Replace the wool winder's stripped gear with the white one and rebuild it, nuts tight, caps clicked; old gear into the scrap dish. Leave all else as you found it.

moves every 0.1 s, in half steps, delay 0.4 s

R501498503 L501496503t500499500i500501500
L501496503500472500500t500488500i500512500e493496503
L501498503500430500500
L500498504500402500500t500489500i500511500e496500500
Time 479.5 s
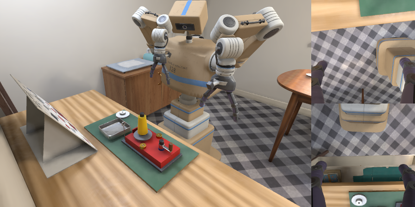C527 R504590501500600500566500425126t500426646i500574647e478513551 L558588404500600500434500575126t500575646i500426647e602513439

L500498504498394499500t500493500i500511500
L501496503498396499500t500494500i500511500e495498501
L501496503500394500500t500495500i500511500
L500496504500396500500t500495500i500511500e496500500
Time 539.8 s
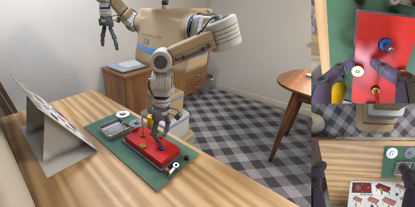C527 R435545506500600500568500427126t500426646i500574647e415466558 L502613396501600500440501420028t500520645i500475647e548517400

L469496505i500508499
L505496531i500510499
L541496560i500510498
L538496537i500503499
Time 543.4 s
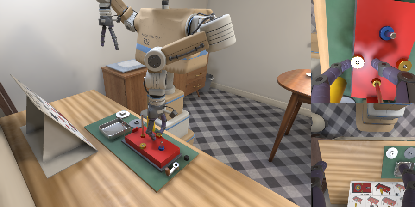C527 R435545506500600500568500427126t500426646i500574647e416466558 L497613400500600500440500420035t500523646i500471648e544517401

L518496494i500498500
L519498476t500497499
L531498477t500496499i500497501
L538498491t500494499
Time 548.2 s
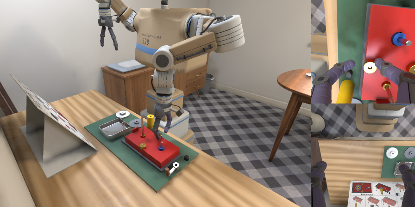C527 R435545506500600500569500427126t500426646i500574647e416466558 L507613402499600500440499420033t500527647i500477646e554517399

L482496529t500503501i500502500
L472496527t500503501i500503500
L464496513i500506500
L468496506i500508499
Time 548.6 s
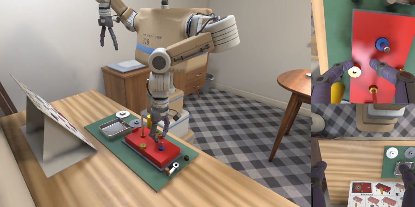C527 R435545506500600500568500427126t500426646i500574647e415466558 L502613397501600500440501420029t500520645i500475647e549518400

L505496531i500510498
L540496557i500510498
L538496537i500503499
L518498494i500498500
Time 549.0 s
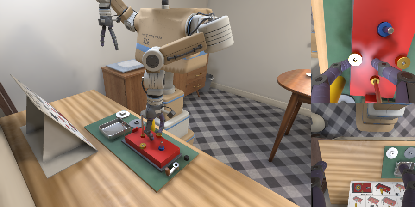C527 R435545506500600500568500427126t500426646i500574647e415466558 L496613400500600500439500420034t500523646i500472648e543518401

L519500476t500497499
L531500477t500496499
L538498491t500494498
L533498499t500492498
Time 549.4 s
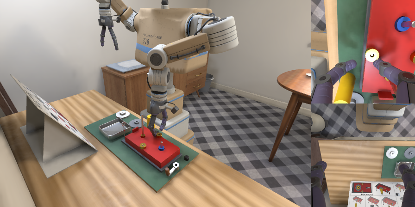C527 R435545506500600500568500427126t500426646i500574647e416466558 L501613406499600500439499421030t500526647i500480646e549518400

L498498473t500491498e486494503
L461496446t500491498
L462496470t500498500
L484498511t500502501
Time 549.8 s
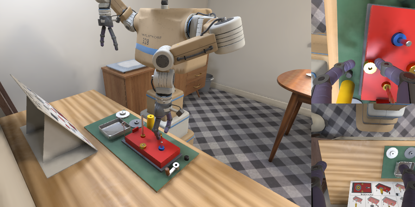C527 R435545506500600500569500427126t500426646i500574647e416466558 L507613402499600500440500420033t500527647i500478646e555518399

L484496530t500504501i500502500
L472496527i500503500
L464496513
L468496506i500508499
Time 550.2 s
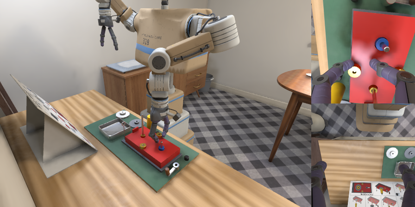C527 R435545506500600500568500427126t500426646i500574647e416466558 L502613397501600500440501420029t500520645i500475647e549517400

L506498532i500509498
L542498558i500509498
L538496535i500502499
L516496493i500499500
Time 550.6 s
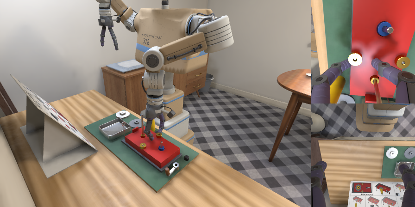C527 R435545506500600500568500427126t500426646i500574647e416466558 L496613400500600500439500420034t500523646i500473648e543518401

L517498475i500497501
L529498480t500495499
L536498494t500494499
L532498505t500492499
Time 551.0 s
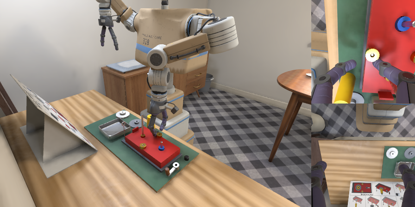C527 R435545506500600500568500427126t500426646i500574647e416466558 L501613406499600500439499421031t500527647i500480646e549518400

L496498502t500491498
L459498494
L461496495t500494498
Lt500494498
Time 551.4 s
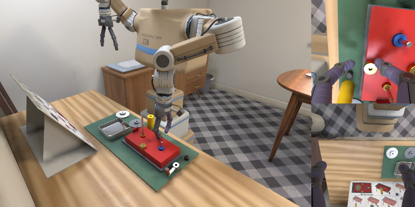C527 R436545506500600500569500427126t500426646i500574647e416466558 L507613403500600500440499420033t500527647i500478647e555518399

Lt500497499
Lt500499500
L501498503
Lt500501500
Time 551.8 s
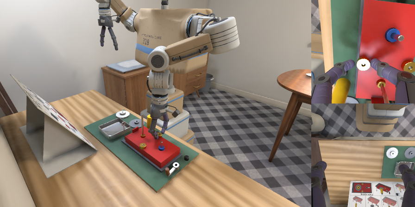C527 R435545506500600500568500427126t500426646i500574647e416466558 L501613401500600500440500420026t500520645i500478647e549518400

Lt500501501i500506500
Lt500502501
Li500506500
Lt500499500i500503499
Lt500491497i500512495
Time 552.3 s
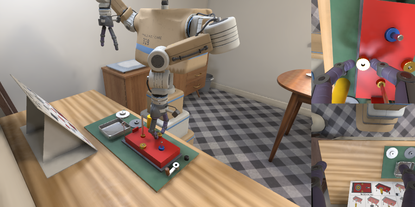C527 R435545506500600500568500427126t500426646i500574647e416466558 L502613401500600500440500420026t500520645i500478647e549518400

Lt500484494i500523490
Lt500481492i500529486
hold
Lt500482493
Li500528486
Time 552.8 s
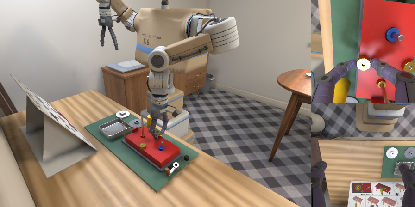C527 R435545506500600500568500427126t500426646i500574647e416466558 L502613401500600500440500420020t500519645i500483647e549519400

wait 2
L498490503
L497488505499494502500
Re498500499 L497488505499462502500e495494501
L496488502500428500500
L496490502500410500500
L501496503500406500500
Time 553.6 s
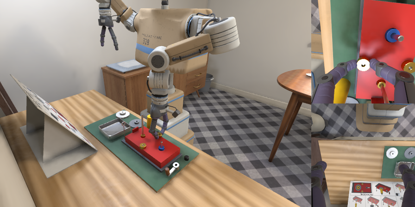C527 R435545506500600500568500427126t500426646i500574647e416466558 L502613401500600500440500420019t500518646i500483646e549518400

L501498503500408500500
L501496503500414500500
L501490503498444499500e493492500
L499486502
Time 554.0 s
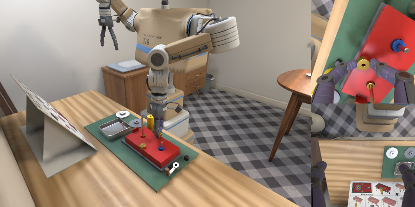C527 R435545506500600500568500427126t500426646i500574647e416466558 L501612402500600500489500401019t500518646i500483646e550519400

L501488503500498500500
Lt500487495i500520492
Lt500493497i500513495
L501496503
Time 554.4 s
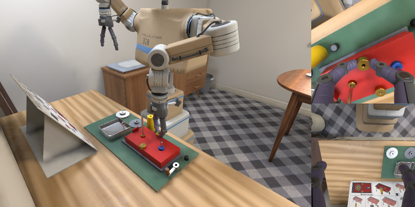C527 R435545506500600500568500427126t500426646i500574647e416466558 L501611401500600499539499408018t500518646i500484646e549519400

Li500511496
L501492503t500493498i500509497
L502488504t500495499i500507498e497486501
L514486511500496500500e507478500
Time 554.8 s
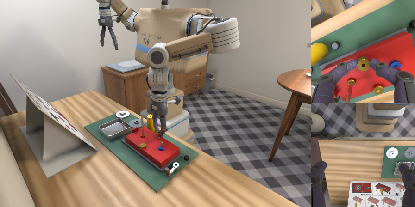C527 R435545506500600500568500427126t500426646i500574647e416466558 L501610401500600500539500408019t500519646i500483646e550519400

L530488520500490500500i500506498e522484499
L545514530500486500500t500496498i500505498
L551542536501486498500
L539556528501488498500t500496499
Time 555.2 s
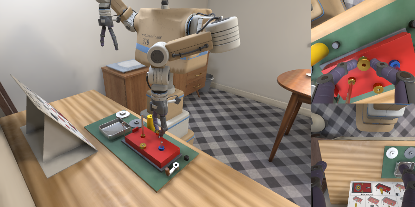C527 R435545506500600500568500427126t500426646i500574647e416466558 L502609402500600500539500408020t500520646i500483647e551516400

L525558517t500497499
L511544509500496500500
L504524505t500496499i500506498
L501508503t500495499i500507498
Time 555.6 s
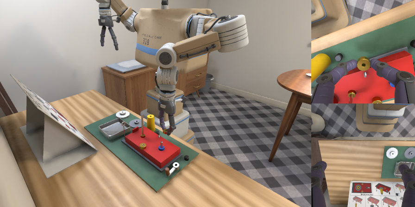C527 R435545506500600500568500427126t500426646i500574647e416466558 L511615408500600500548500412021t500520646i500482647e557520399

Lt500496499i500505499
L501496503
hold
Lt500498499i500504499
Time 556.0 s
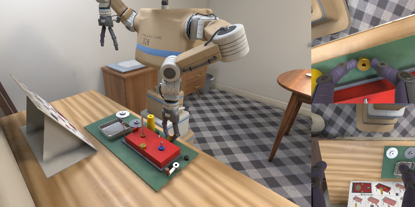C527 R435545506500600500568500427126t500426646i500574647e416466558 L513623409501600500550500414021t500520646i500483646e557524399

Lt500499500i500501500
Lt500501500i500499500
Lt500503500i500497500
Lt500503500i500497500
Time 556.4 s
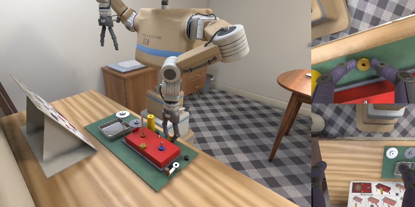C527 R435545506500600500568500427126t500426646i500574647e416466558 L513623409501600500550500413021t500520646i500482647e557524399

hold
Li500498500
hold
L501494503i500499499
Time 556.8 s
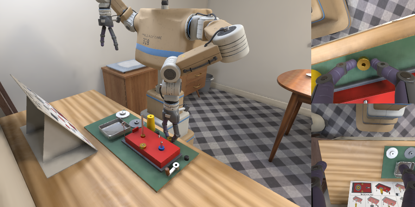C527 R435545506500600500568500427126t500426646i500574647e416466558 L513623409501600500550500413025t500522646i500480647e557524399

L501484503
L497468501500504500500
L485450491500524500500
L471440478500544500500
L460446469500558500500
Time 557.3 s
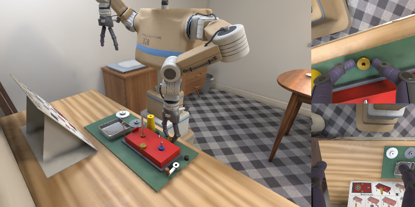C527 R435545506500600500568500427126t500426646i500574647e416466558 L513622409500600500550500413029t500523646i500478647e557524399

L457460467500564500500
L455470466500568500500
L456472464500570500500
L456476464500568500500
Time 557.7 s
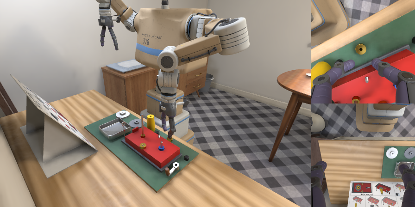C527 R435545506500600500568500427126t500426646i500574647e416466558 L508611404500600500523500403029t500523646i500478646e555517399

L456478464499568502500
L457480467499568502500
L457482467497568501500
L460484469497562501500
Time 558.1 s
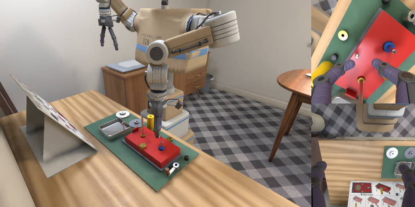C527 R435545506500600500568500427126t500426646i500574647e416466558 L498606396500600501472501404029t500523646i500478646e546513401

L466486472499554502500
L481490486500532500500
L493494496
L501496503497502501500
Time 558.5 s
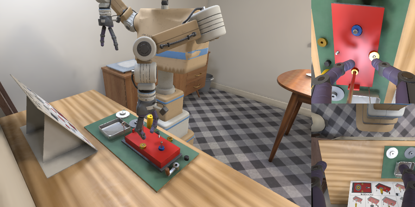C527 R435545506500600500568500427126t500426646i500574647e416466558 L489603388500600501429501429029t500523646i500478646e536511403

hold
L501498503
hold
hold
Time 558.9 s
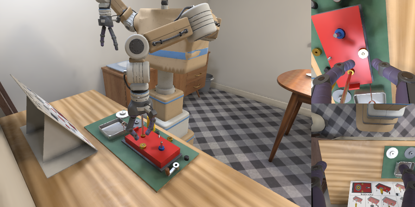C527 R435545506500600500569500427126t500426646i500574647e416466558 L486602386500600501420501440029t500523646i500478646e532510405

L502510504
L502526504
L503536502
L502540501
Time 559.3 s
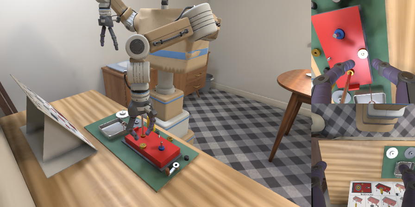C527 R435545506500600500568500427126t500426646i500574647e416466558 L486602386500600500420500440029t500523646i500478646e532510405

L501534503
L500520500
L493508477
L488500458
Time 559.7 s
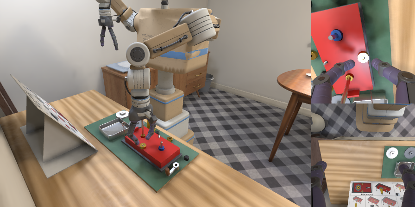C527 R435545506500600500568500427126t500426646i500574647e416466558 L486610386500600500420501440029t500523646i500478646e531515405

L493496481
L499496518i500506499
L494496534i500507499
L480494532i500508499
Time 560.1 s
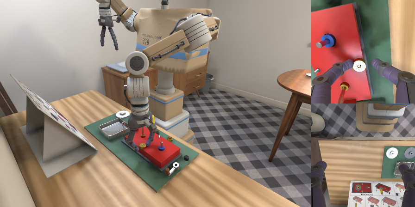C527 R435545506500600500569500427126t500426646i500574647e416466558 L485613381501600501420501440035t500523646i500472647e526518406

L469494521
L471496513i500510498
L512496531i500512497
L554496547i500513497
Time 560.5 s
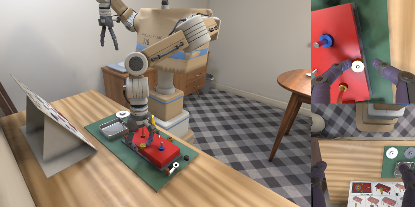C527 R436545506500600500569500427126t500426646i500574647e416466558 L484613385501600500420501440035t500524646i500472648e527518406

L545494523i500503499
L516494489i500497501
L511498474t500497499i500495501
L521498473t500496499
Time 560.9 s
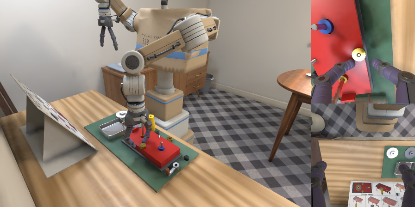C527 R435545506501600500568500427126t500426646i500574647e416466558 L485613391500600500420500440025t500524646i500482646e532517404

L534498483t500495499
L533498492t500493498
L493500477t500492498
L449498460t500491498
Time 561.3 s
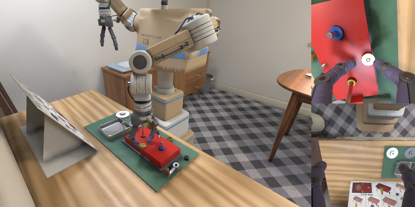C527 R435545506500600500568500427126t500426646i500574647e416466558 L488613387500600500420500440032t500527647i500479646e534517403

L457496483t500498500
L483494516t500502501
L491494534t500503501
L481496535
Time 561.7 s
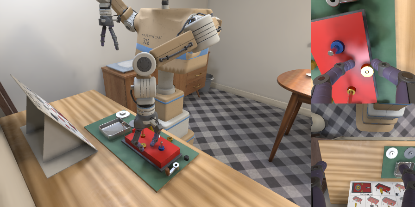C527 R436545506500600500569500427126t500426646i500574647e416466558 L487613381500600501420501440026t500521645i500478646e529519405

L469496523i500506499
L470496515i500507499
L513498529i500510498
L555496545i500510498
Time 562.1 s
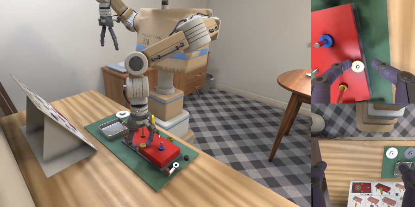C527 R436545506500600500569500427126t500426646i500574647e416466558 L484613385500600500420500440034t500522646i500472647e527519406

L545494525i500503499
L517496492i500499500
L511498474i500497501
L522498471
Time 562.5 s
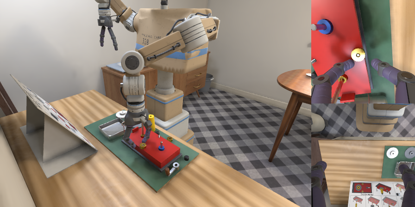C527 R435545506501600500568500427126t500426646i500574647e416466558 L485613391500600500420500440027t500523646i500479646e532518404

L535498481t500495499
L534498490t500493498
L492498474t500491498
L449498460t500491498
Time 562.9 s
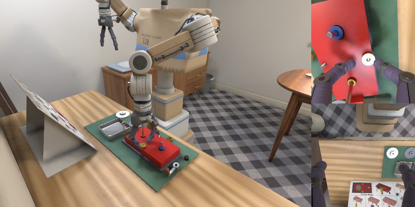C527 R435545506500600500568500427126t500426646i500574647e416466558 L488613387500600500420500440033t500528647i500478647e534518403

L454494484t500498500
L485494517t500502501
L492494533
L481496535t500502500i500504499
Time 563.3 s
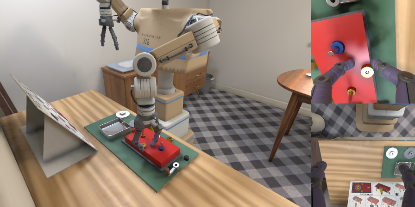C527 R436545506500600500569500427126t500426646i500574647e416466558 L486613381500600501420500440026t500520645i500478647e529519405

L468496522
L470496515i500507498
L512496531i500509498
L554496547i500510497
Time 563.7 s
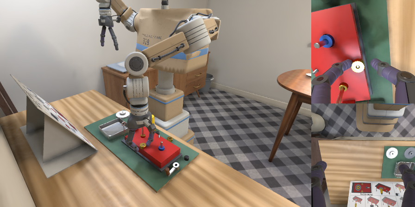C527 R436545506500600500569500427126t500426646i500574647e416466558 L484613385501600500420501440033t500522646i500472648e528519406

L545494523i500503499
L518496490i500499500
L512498472i500497501
L522498471
